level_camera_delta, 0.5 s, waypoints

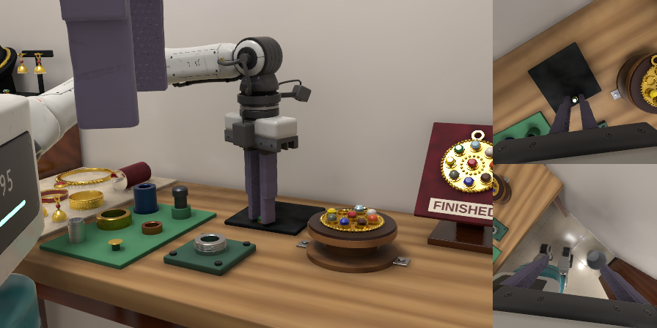R -63 28 301, 0 100 0, 5 0 -100, 128. L 16 306 880, 0 100 0, 64 0 -77, 20. Base. Camera 331, -1 24 97, 100 3 0

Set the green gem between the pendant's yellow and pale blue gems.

R500500500 L500500500500499499480 B500500500
